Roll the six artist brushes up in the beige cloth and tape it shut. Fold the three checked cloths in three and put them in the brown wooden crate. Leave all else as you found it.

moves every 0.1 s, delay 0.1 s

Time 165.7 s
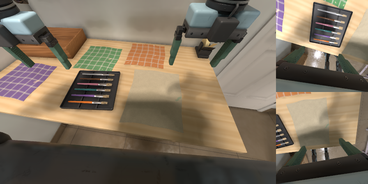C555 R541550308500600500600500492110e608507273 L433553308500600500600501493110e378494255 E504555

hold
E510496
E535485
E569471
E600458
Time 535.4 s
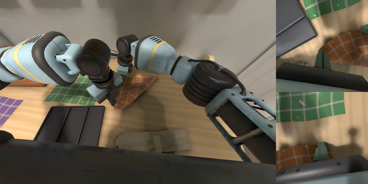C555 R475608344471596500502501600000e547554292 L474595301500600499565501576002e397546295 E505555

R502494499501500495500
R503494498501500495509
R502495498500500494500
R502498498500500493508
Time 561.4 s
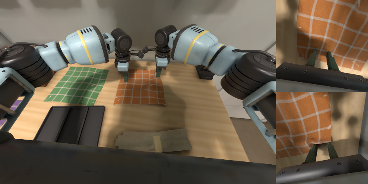C555 R531609357500600500504500600032e574548293 L484607348500600500497500400031e421549303 E505555

L500502500
R500502500
R501502501 L500502500
R503502501
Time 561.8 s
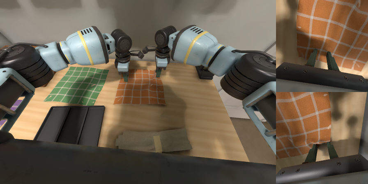C555 R531609357500600500504500600032e574549293 L484607348500600500497500400031e421549304 E505555

R504502501
R505502500
R505502500
R505501501
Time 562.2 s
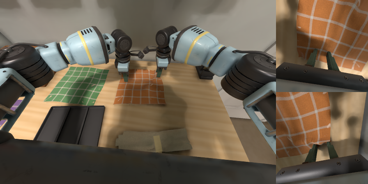C555 R533609357500600500504500600032e575549293 L484607348500600500497500400031e421549304 E505555

R505502501
R505502501
R505501501
R506501501
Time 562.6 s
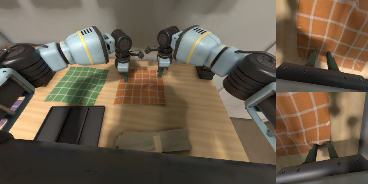C555 R534609357500600500504500600032e576549293 L484607348500600500497500400031e421549304 E505555

R506502501 L500501500
R505502500
R504501500
hold
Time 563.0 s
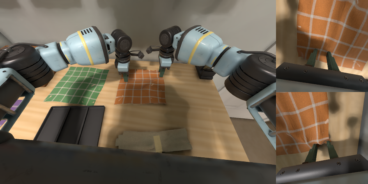C555 R536609357500600500504500600032e578549293 L484607348500600500497500400032e421549304 E505555

hold
hold
R500496500
R500491500500499500500
R499488500500499501500
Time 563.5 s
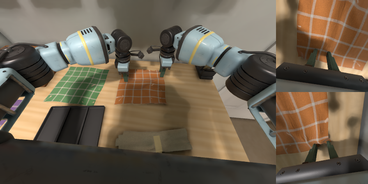C555 R537608357500600500504500600032e578548293 L484607348500600500497500400031e421549304 E505555

R498489498
R496493494
R493498489
R492500487500501500500
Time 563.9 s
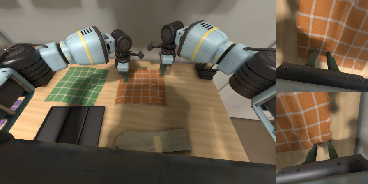C555 R535604356499600500504500600032e580547292 L484607348500600500497500400031e421549304 E505555

R491501487
R491501487
R491501487
R494504491500501500500
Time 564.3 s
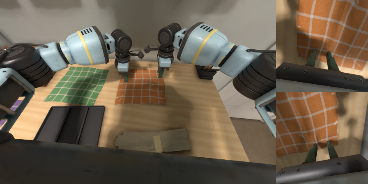C555 R532604350499600500504500600032e582547292 L484607348500600500497500400031e421549304 E505555

R497508496
R498510499
R498509499
R499505499
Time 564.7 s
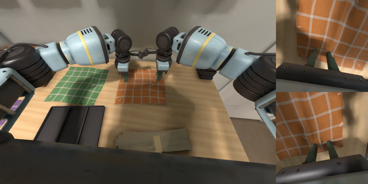C555 R530608348499600500505500600032e582549291 L484607348500600500497500400031e421549304 E505555

hold
hold
R500501500 L500502500
R500502500
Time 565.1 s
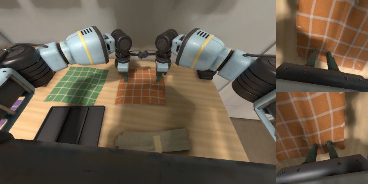C555 R530608348499600500505500600032e582550291 L484607348500600500497500400031e421549304 E505555

R500503500 L500503500
R500503500
R500503500
R500504500
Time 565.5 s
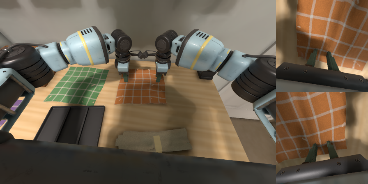C555 R530609348499600500505500600032e582550292 L484607348500600500497500400031e421549304 E505555

hold
hold
R500504500499500500493 L500503500499501499496
R500503500
hold
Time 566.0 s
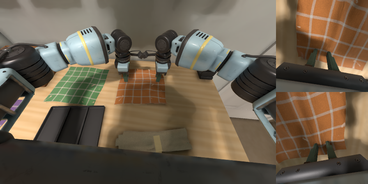C555 R530609348499600500505500600026e582550292 L484607348500600500496500400031e421549304 E505555

hold
hold
hold
R500503500500500500497 L500503500500500500496
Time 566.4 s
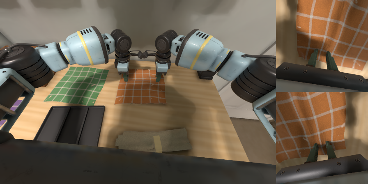C555 R530609348499600500505500600026e582550292 L484607348500600500496500400028e421549304 E505555

hold
hold
hold
R501504501500500500496 L500503500499500500495
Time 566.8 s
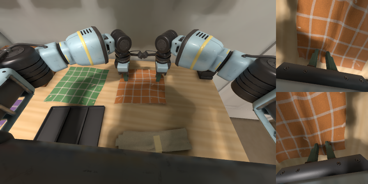C555 R530609348499600500505500600023e582550292 L484607348500600501496501400024e421549304 E505555

hold
R501503501 L500504500
hold
R500503501500500500495 L500503500500499500495
hold
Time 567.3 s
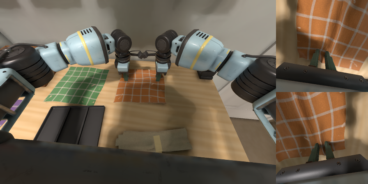C555 R530609348499600500505500600015e582550292 L484607348500600500496500400015e421549304 E505555

R500504500 L499503500499500500500
hold
R501503500500500500496 L500503500500500500496
L500503500500500500500
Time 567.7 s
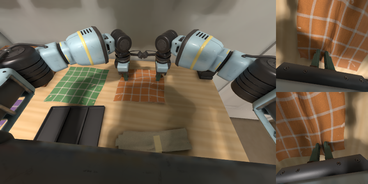C555 R530609348499600500505500600014e582550292 L484607348500600500496500400015e421549304 E505555

hold
hold
R500504500499500500497 L499504500500500500496
hold
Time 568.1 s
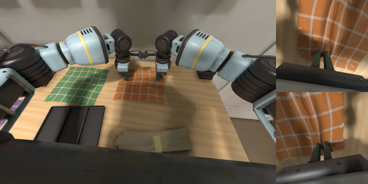C555 R530609348499600500505500600006e582550292 L484607348500600500496500400009e421549304 E505555

R500503500500500500503
L500503500
R501504501500500500497 L500503500499500500497
L499503501499500500497
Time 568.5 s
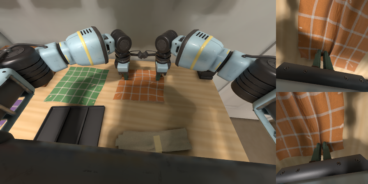C555 R530609348499600500505500600002e582550292 L484607348500600500496500400007e421549304 E505555

R501503500499500499505 L499503501
hold
R500504500500500500500 L499504501500500500504
R500500501500500500497 L500500501
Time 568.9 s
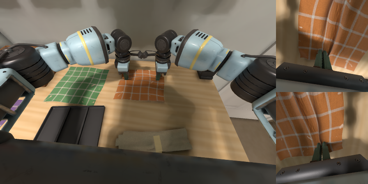C555 R530609348500600500505500600004e582550292 L484607348500600500496500400004e421550304 E505555

hold
R500501501500500500505
L500501500
hold
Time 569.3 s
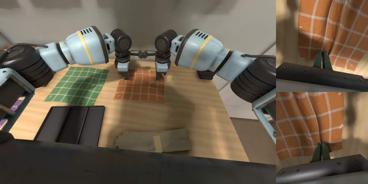C555 R530609348500600500505500600004e582550292 L484607348500600500496500400005e421549304 E505555

R500501500500500500497 L500501500500500500497
hold
hold
hold
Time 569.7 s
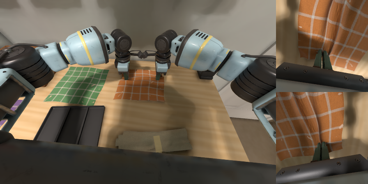C555 R530609348500600500505500600002e582550291 L484607348500600500496500400005e421549303 E505555

hold
hold
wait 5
R500497499 L500497499
R500493498 L500493498501501500500
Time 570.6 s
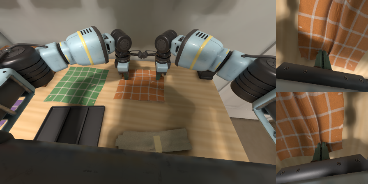C555 R530609348500600500505500600002e582550291 L484607348500600500496500400002e421549303 E505555

R500490498501501500500 L500490498
R499489497 L500489498502501500500
R499488496502500499500 L500488497503501500500
R499488494503500499500 L499488495503501500500
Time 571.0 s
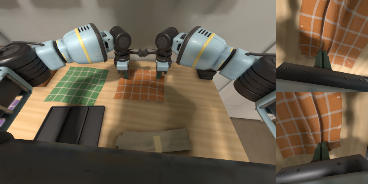C555 R530605347500600501506499600002e584548291 L484603347500600502495502400002e419547303 E505555

R499488493504501500500 L499488494503501500500
R500488493504501500500 L499488494503501500500
R499489493504501500500 L500489493504501500500
R499491492504501500500 L499491493504501500500
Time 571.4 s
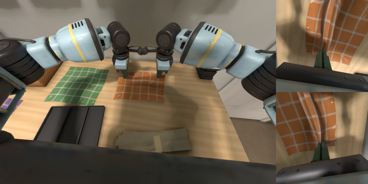C555 R529600344501600507507493600002e588546290 L484598344501600507493507400002e416545302 E505555

R499493491504500499500 L499493493504500500500
R499493491504500499500 L499493492504500500500
R499493491504501500500 L499492492505501500500
R498493490505501500500 L499493492505501499500
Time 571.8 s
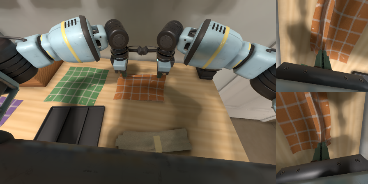C555 R529597340501599513507487599002e591544289 L484595341501599513493513401002e413544302 E505555

R499495490506501499500e508494497 L499495491505501499500e491494497
R498497489506501499500e508494497 L499497491506501500500
R498498488506501499500 L499497490507501500500
R499499488507501499500 L499498489507501499500
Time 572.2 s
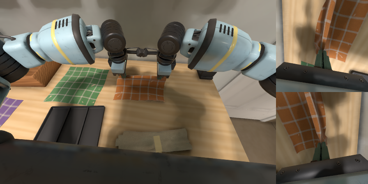C555 R528594335503597522509478597002e595542288 L483593337502597522491522403002e408541300 E505555

R499498489507501500500 L498497490507501499500
R498498488507501500500 L498498489507501499500
R498500488507501499500 L499500490507501500500
R498502488507500499500 L499503490507500500500
